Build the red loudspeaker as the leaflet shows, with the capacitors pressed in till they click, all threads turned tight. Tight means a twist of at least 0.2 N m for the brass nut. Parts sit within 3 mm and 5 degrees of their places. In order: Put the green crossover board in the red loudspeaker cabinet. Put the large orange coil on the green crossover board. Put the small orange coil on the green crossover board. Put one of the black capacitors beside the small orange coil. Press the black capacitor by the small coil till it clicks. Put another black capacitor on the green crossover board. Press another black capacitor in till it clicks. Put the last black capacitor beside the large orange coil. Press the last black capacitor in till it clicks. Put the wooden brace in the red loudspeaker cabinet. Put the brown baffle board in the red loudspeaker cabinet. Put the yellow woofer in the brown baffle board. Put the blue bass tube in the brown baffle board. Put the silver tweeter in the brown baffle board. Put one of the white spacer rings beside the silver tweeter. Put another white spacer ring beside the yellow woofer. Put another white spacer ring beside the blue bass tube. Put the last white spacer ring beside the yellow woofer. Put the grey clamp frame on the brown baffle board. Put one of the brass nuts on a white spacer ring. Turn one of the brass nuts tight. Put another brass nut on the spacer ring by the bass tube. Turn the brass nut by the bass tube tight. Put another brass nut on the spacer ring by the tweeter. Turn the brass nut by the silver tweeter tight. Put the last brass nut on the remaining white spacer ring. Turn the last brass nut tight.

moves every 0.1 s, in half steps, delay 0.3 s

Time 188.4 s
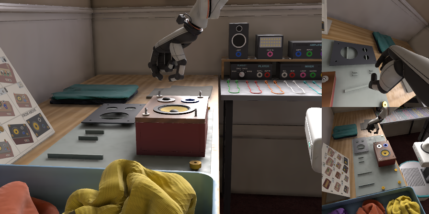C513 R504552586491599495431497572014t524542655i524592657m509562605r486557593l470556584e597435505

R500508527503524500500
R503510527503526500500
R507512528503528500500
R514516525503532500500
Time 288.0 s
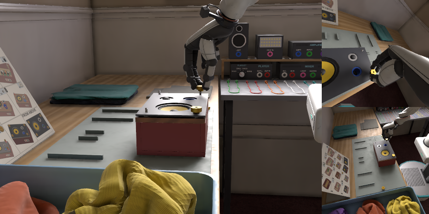C513 R530546539499600499442501581015t521546676i534583678m509583678r486561579l469560572e619410479

hold
R503504500
R503506500
R502506501
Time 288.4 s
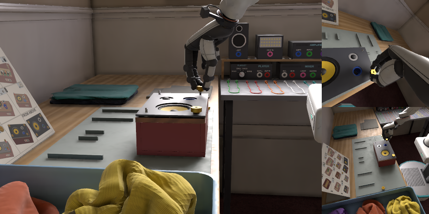C513 R530547539499600498442501581015t521546676i534583678m509583678r486561579l469560572e619410479

R502506501
R501504498
R502498501
R502498501
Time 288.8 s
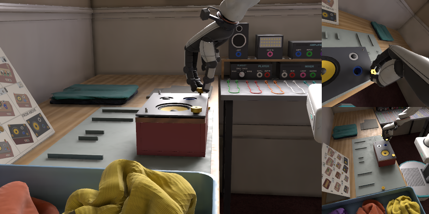C513 R530548539499600498442501581015t521546676i534584678m509583678r486561579l469560572e618410480

hold
hold
hold
hold
